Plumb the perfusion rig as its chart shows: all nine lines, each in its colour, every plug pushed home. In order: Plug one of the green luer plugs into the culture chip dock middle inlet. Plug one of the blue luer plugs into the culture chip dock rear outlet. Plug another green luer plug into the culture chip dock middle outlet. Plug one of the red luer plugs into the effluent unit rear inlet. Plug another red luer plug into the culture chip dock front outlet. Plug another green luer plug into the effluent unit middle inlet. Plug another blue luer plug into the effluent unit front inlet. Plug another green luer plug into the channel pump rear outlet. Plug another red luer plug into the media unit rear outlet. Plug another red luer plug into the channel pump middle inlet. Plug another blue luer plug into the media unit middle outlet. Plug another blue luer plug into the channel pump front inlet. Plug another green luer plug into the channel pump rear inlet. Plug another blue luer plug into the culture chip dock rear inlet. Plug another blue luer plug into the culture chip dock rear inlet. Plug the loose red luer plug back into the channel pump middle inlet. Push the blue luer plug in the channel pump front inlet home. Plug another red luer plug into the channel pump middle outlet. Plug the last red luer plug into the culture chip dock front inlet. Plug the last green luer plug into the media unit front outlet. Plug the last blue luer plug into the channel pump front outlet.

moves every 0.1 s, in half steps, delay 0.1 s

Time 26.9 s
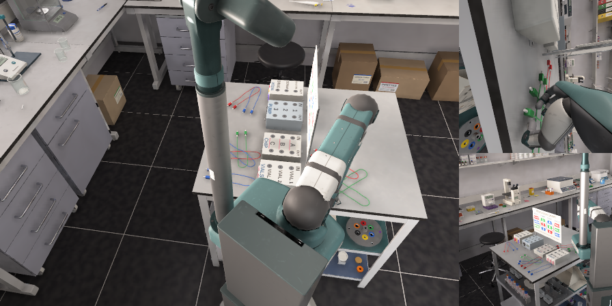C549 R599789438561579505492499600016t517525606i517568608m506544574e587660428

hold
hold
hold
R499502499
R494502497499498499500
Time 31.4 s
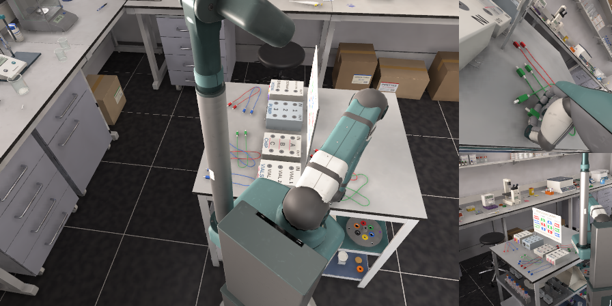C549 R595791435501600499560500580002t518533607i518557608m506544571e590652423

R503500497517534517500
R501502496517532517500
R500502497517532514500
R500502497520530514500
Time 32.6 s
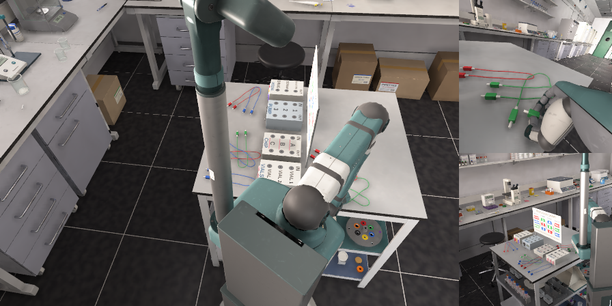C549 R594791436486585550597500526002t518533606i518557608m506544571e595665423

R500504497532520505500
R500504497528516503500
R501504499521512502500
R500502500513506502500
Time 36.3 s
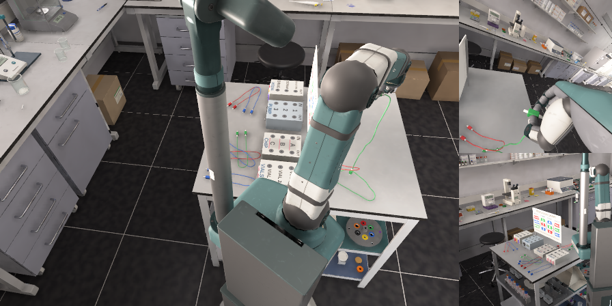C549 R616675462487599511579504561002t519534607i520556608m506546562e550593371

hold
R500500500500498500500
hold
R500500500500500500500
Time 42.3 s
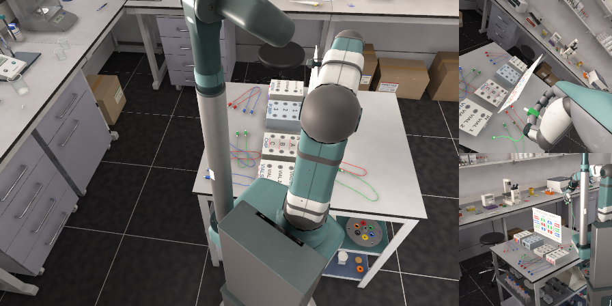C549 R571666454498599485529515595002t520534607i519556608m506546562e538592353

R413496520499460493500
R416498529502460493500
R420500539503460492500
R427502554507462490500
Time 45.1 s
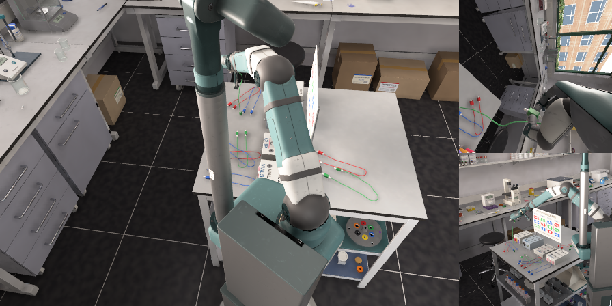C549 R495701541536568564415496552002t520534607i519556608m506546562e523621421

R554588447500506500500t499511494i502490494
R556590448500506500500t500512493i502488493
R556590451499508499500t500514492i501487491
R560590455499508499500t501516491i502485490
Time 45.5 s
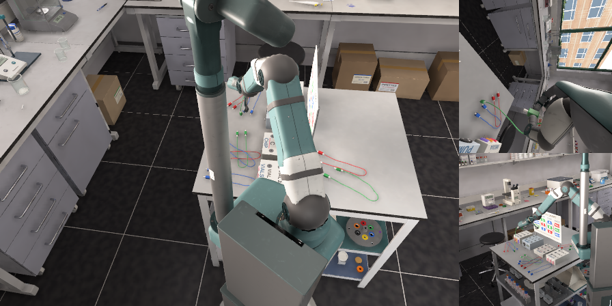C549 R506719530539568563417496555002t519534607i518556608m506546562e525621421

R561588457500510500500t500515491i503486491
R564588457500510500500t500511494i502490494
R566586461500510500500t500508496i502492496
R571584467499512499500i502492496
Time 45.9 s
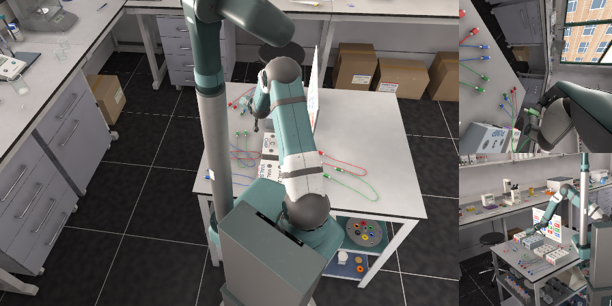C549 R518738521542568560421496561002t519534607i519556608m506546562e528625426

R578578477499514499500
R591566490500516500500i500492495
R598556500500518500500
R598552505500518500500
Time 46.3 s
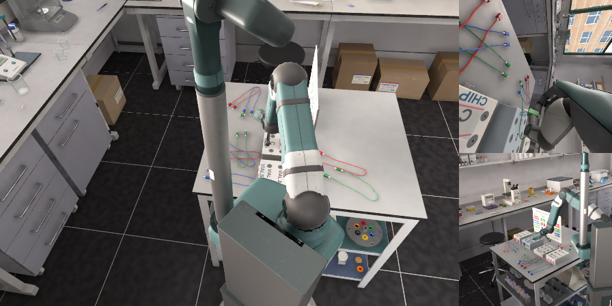C549 R535753517548568555427496568002t519534607i519556608m506546562e534634432

R590556510500516500500t500509495i502491495
R568564506500512500500
R542566503500508500500t500511494i502490494
R520552500t500512493i502488493
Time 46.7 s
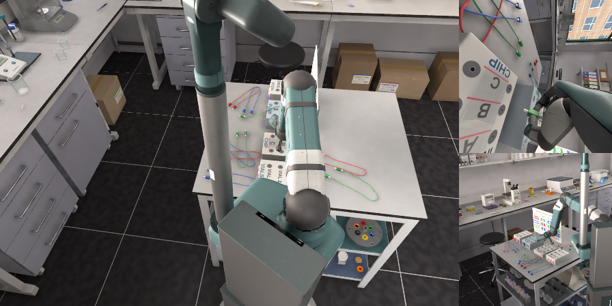C549 R551765519553569550435496576002t519534607i519556608m506546562e543645438

R507536499t500508495i502492495
R501516499t500508496
hold
R500500500
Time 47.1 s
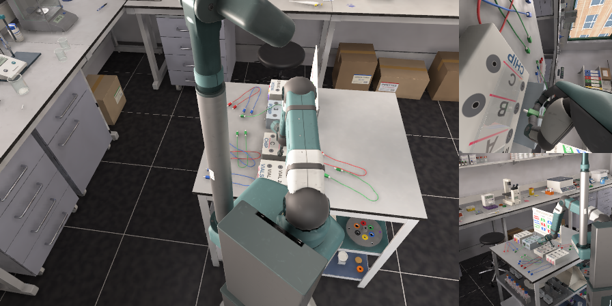C549 R553772519554568549435496576002t519534607i520556608m506546562e544652440

hold
hold
hold
hold
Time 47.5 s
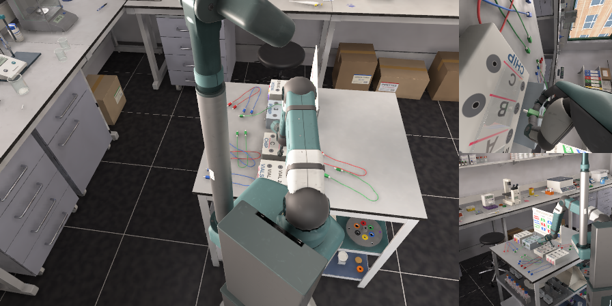C549 R553772519554568549435496576002t519534607i521556608m506546562e544652440

hold
hold
hold
hold
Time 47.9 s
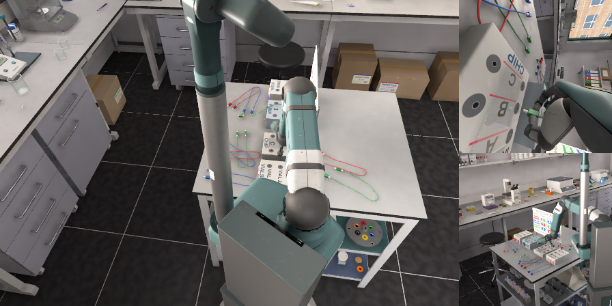C549 R553772519554568549435496576002t519534607i521556608m506546562e544652440

hold
hold
hold
hold
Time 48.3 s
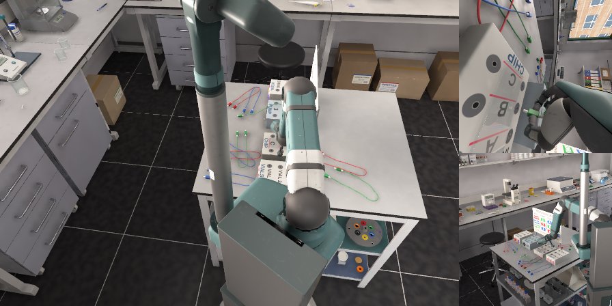C549 R553772519554568549435496576002t519534607i521556608m506546562e544652440

hold
hold
hold
hold
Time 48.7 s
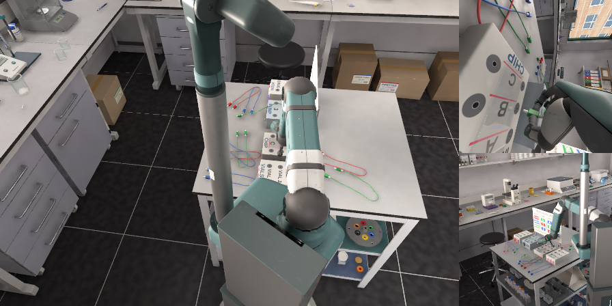C549 R553772519554568549435496576002t519534607i521556608m506546562e544652440

hold
hold
hold
hold
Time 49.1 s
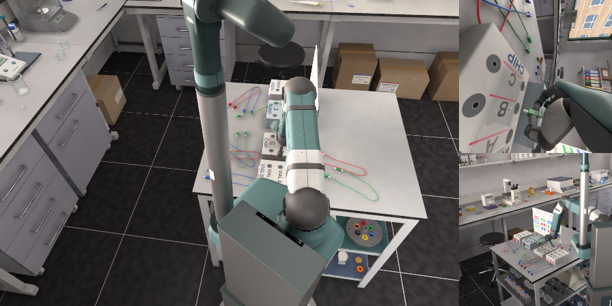C549 R553772519554568549435496576002t519534607i521556608m506546562e544652440

hold
Rt502508496
hold
hold
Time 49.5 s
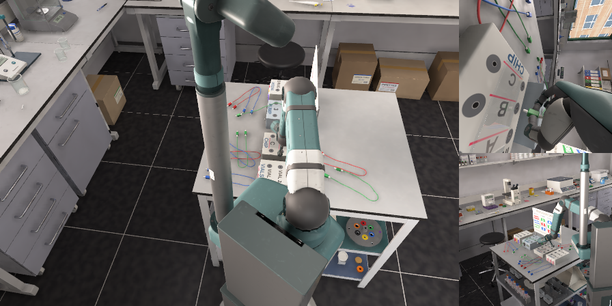C549 R553772519554568549435496576002t520534607i521556608m506546562e544652440

hold
hold
hold
hold
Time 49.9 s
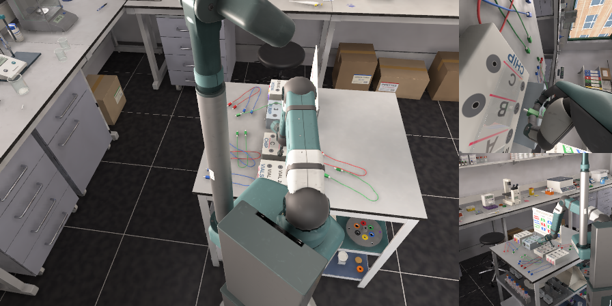C549 R553772519554568549435496576002t520534607i521556608m506546562e544652440

hold
hold
hold
hold
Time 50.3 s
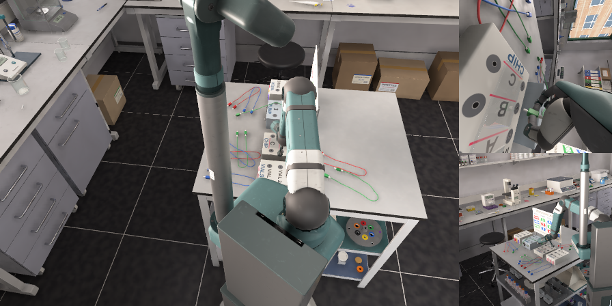C549 R553772519554568549435496576002t520534607i521556608m506546562e544652440

R501506504504500499500
R503512509510500499500
R501518510514500497500
R501518510514500497500
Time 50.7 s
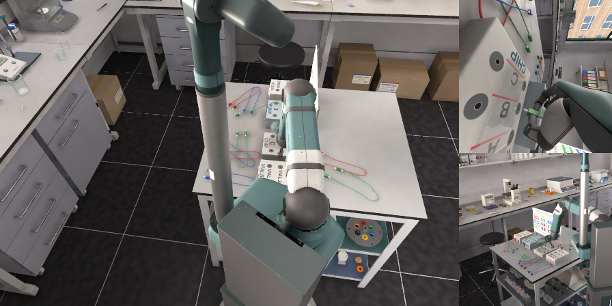C549 R553773520554566552435493576002t520534607i521556608m506546562e544654441

R501514504
R501508501
R500506500t501509495i500491495
R499506499500500500500t501511494i500490494
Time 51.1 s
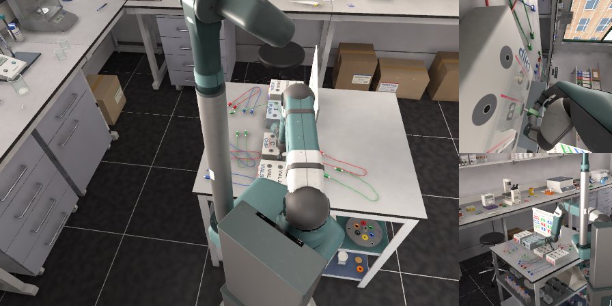C549 R554776521555563556435490575002t520534606i520556608m506546562e544659442

R499506496t502513493i501488493
R499508496t502514492i502487492
R500508494t502516491i503486491
R499508493t503517490i504484490
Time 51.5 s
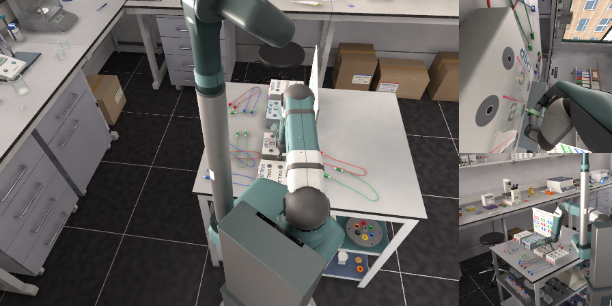C549 R553776521555562556435490575002t519534606i519556608m506546562e544660442

R499508490
R497510489
R492510483499498499500
R488510479
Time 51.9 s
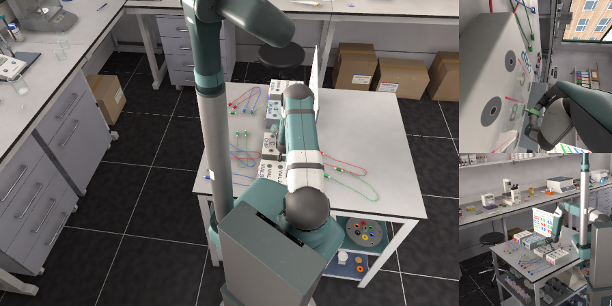C549 R553776520554562556435489575001t519535606i518556609m506546562e544660442

R489510483
R496512490
hold
hold
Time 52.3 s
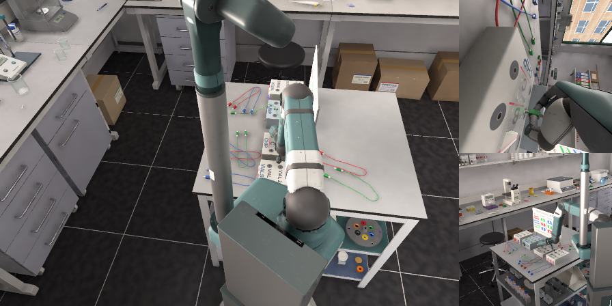C549 R551776518554562557434490574001t519534606i518556609m506546562e543659442

hold
hold
hold
hold
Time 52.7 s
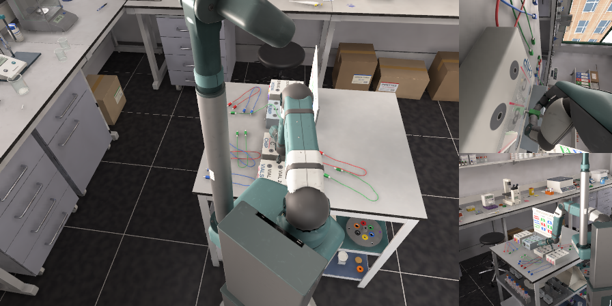C549 R551776518554562557434490574001t519534606i518556609m506546562e543659442

hold
hold
hold
R499504496
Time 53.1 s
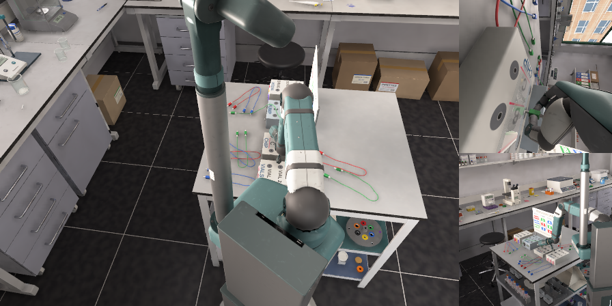C549 R551776518554562557434490574001t519534606i518556609m506546562e543659442

R500498497
R504492501
R507486507
R510488510500502500500t501513493i503487491
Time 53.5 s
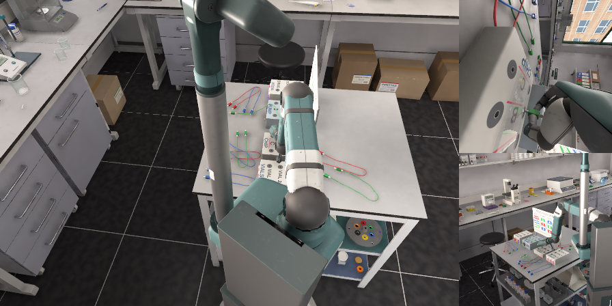C549 R552775518554562556434490574002t520534606i518556609m506546562e543658442

R510492510t500508496i502490494m500500499
R507498507t500507497i502492495
hold
R500500500m500500501
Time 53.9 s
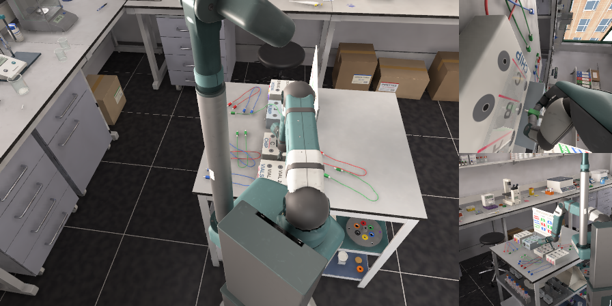C549 R553774520555562556435490575002t520534606i519556608m506546562e544657442

hold
hold
R500502503492500500500
R499506504484498498500
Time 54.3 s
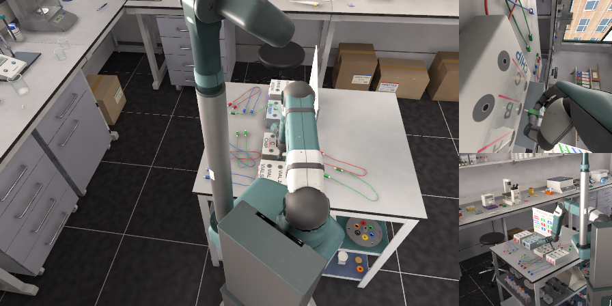C549 R553774520555563555435491575002t520534606i519556608m506546563e544657442

R500508506483498497500t500508496i501491494
R499510504483498497500t500507497i501491495
R500508503
R500506500
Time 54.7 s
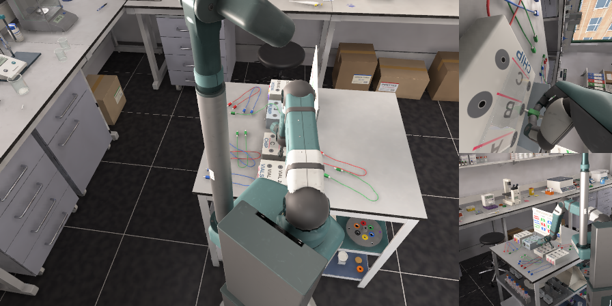C549 R553776521555568549433501575002t519534606i519556608m506546563e544656441

R500506500499500501500
Rt501509496i502490494
R500506497t501511495i502488493
R500508494t502513494i502487491
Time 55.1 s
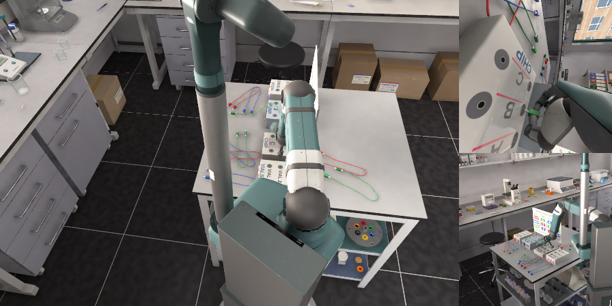C549 R553776521555568548433501575002t519534606i521556609m506546563e544656441

R499508493t502514493i501485490
R499508493t503516492i503484489
R500508492t503517491
R500510489500498497500
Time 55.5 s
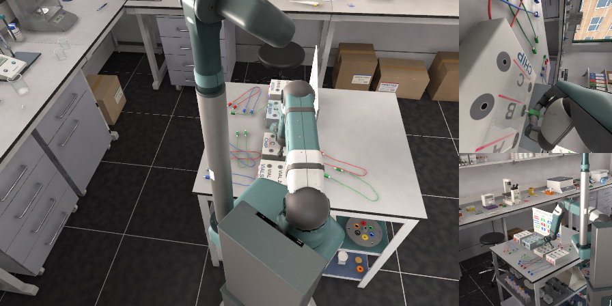C549 R553776520555568548433501575002t518534606i519556608m506546563e544656441

R499510487504496493500
R497512486507494490500
R499512490506494492500
R499514493
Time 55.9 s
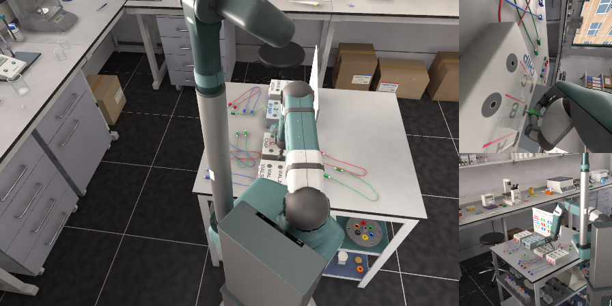C549 R552776519556564553431501572001t518534606i518556608m506546563e543657441

hold
hold
hold
R501508496
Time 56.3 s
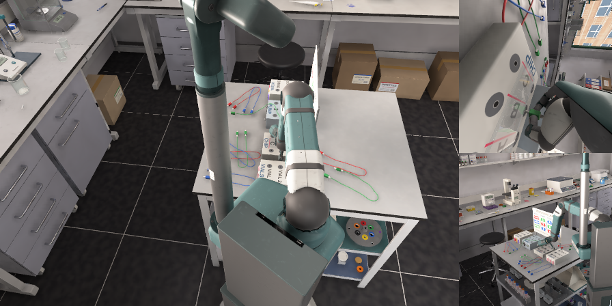C549 R552776519556563554431501572002t518534606i518556608m506546563e543657442

R501502496
R501496499497502503500
R503488500496504504500
R503486503494504506500t502515492i503485489
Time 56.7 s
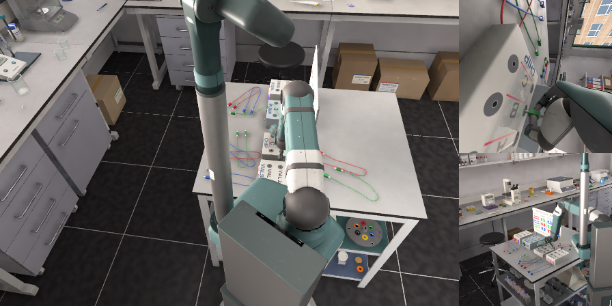C549 R552776519556564552431501573002t519534607i518556608m506546563e543656441

R503490503493506507500t502510495i503488493m500500499
Rt501507497i501491495
hold
hold
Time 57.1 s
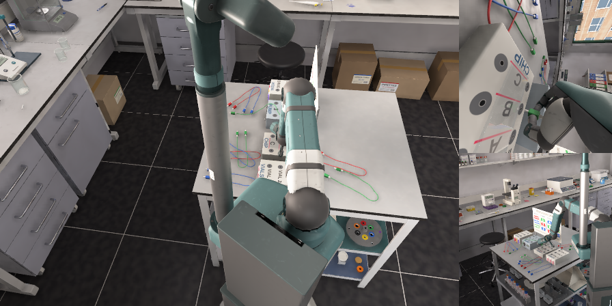C549 R553774519555568548433501574002t520534607i518556608m506546562e544653441

Rm500500501
R500504500501500501500
R499510501503502503500
R499512501
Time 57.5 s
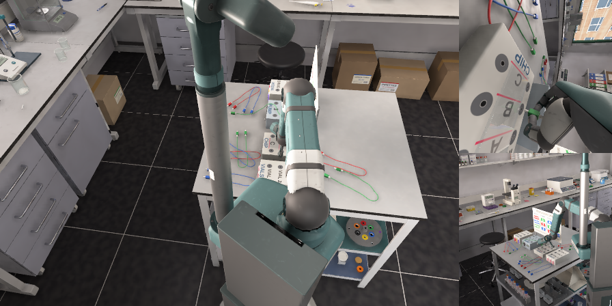C549 R553775519555568548433501575002t520534607i518556608m506546562e544654441

R500510500
R500506500
hold
R500506500t500509496i502490494
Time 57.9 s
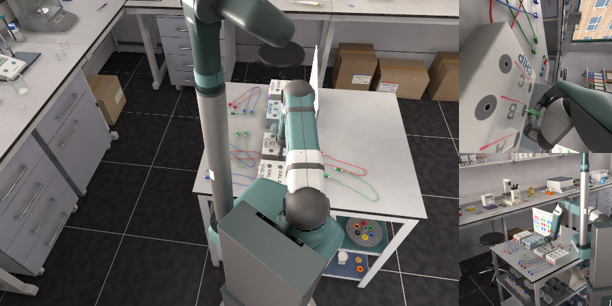C549 R553776519555568549434500575002t519534607i518556608m506546563e544656441

R500506497t501511495i503488493
R500506494t501512493i503487491
R499508493t502514493i504485490
R500508492t502516492i504484489
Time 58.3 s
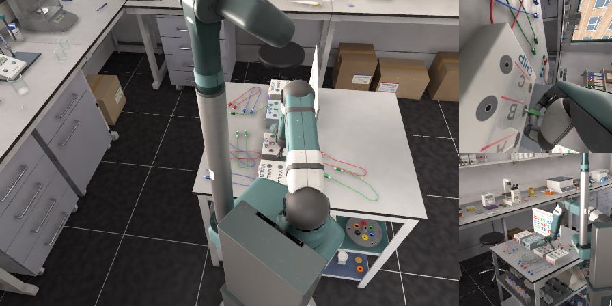C549 R552776519554568549434499575002t519534606i518556608m506546563e544656441

R499508490t502516491i504483488
R499510490500498497500
R499508496506494492500
R497508497507494490500
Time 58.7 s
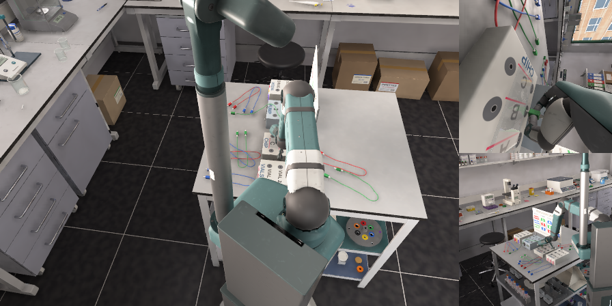C549 R552777518555567550433499574001t519534606i519556608m506546563e544656441

R499508496506496494500
R499508496
hold
hold
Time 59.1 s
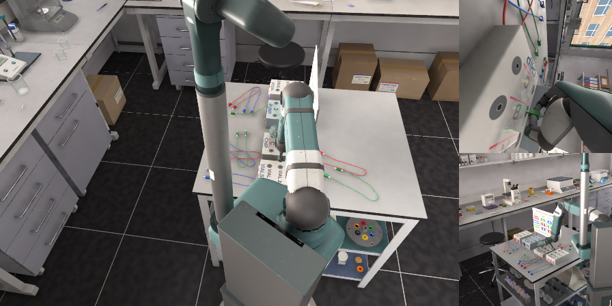C549 R552777518556563554431499573002t518534606i519556608m506546563e543658442

R501512496
R501516496
R501518496
R500520494497500500500
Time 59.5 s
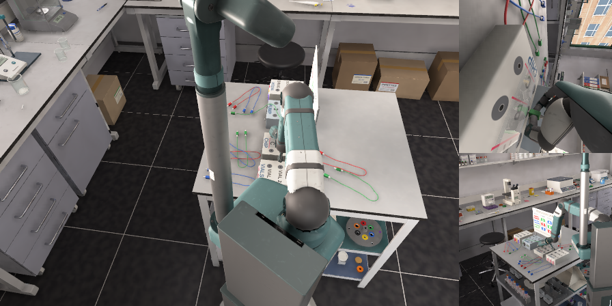C549 R552777518556563554431499573002t518534606i519556608m506546563e543658442

R502520493
R501518496
R502514493
hold
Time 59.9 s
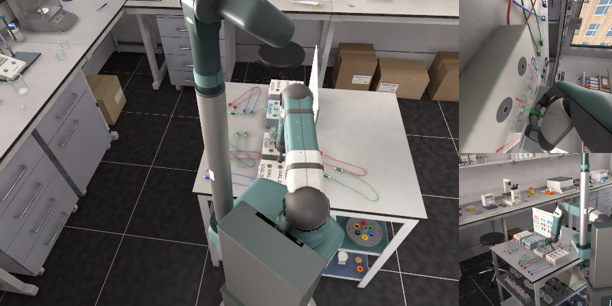C549 R552779518556563554431499573002t518534606i518556608m506546563e543659442

R500510494
R499504496
hold
hold
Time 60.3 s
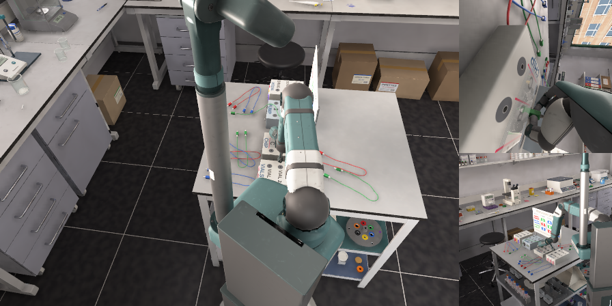C549 R552779518556563553431500573002t518534606i518556608m506546563e543659442

R500500500
hold
hold
hold
R500500500
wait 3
Rt502515492i504484488
R500502497t501508497i502492495
Rt500499500i500500501
R500504494t500497501i500502500
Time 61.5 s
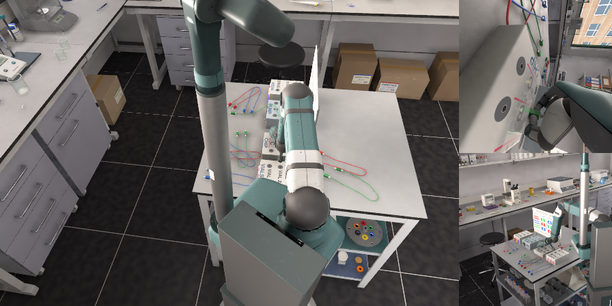C549 R552778518556563553431500573002t519534606i519556608m506546563e543659442

Rt500495501i499504500
Rt500493501i499508499m500499503
Rt499496499i499508498m500499506
Ri499504499m500500506
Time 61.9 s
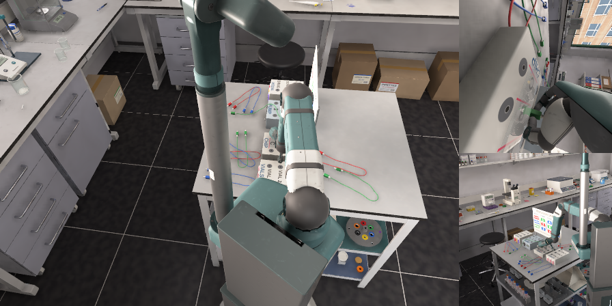C549 R552779518556563553431500573008t518530607i518561609m506545563e543659442

Rt500499500m500500506
Ri500499500m500499505
Ri500499500m500499504
Rm500499504
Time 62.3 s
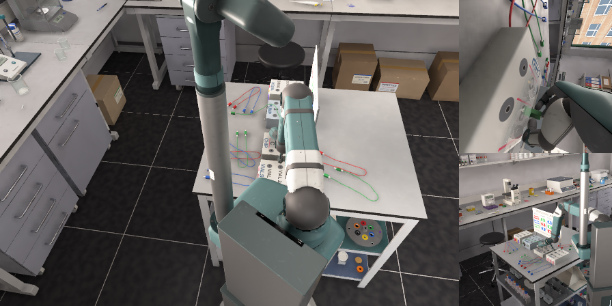C549 R552779517556563553431500573012t517528606i517565608m507544571e543659442

Rt500501500m499500504
hold
Rm500501503
Rt500499500i500502500
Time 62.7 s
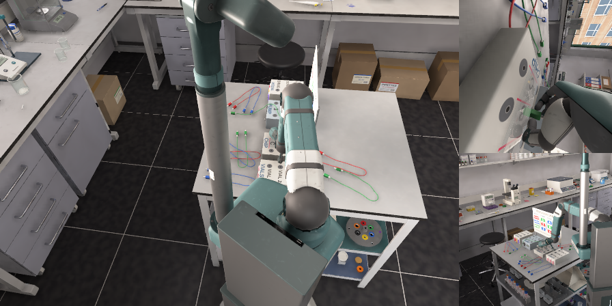C549 R552779517556563553431500573011t517528606i517565608m506543574e543659442

R499498501t499488502i499513500
R494494497t498484505i498516504
R490486490500498500500
R483476483500496500500m500500499
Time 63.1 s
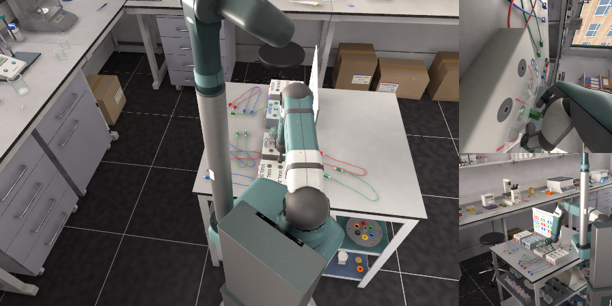C549 R552778517556563553431500572027t516518609i516576609m506544576e543658442

R478468480
R475464477501496501500
R475458474500498506500m500500499
R473450473498502513500
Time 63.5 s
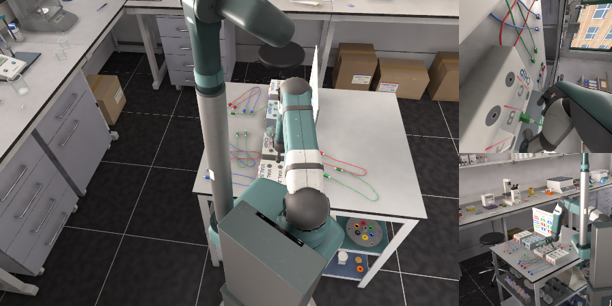C549 R547772513554563555429499571035t515512611i515581612m506544575e541652440

R468446473498508521500
R466446471497512528500
R462448470497514534500
R458452468497514537500
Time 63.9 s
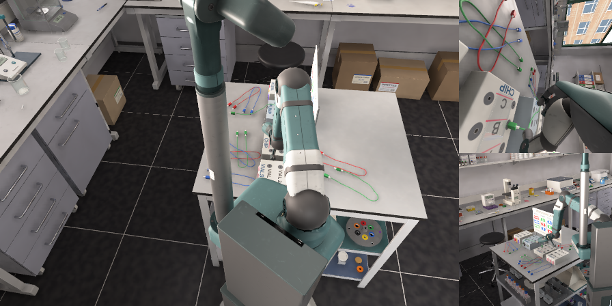C549 R541762507547571552433490574035t515512611i515581612m506544574e538640435

R454456467497514537500
R452462465494514537500t500501499i500499499
R448468464494514537500t502512495i502488496
R445472464494512537500
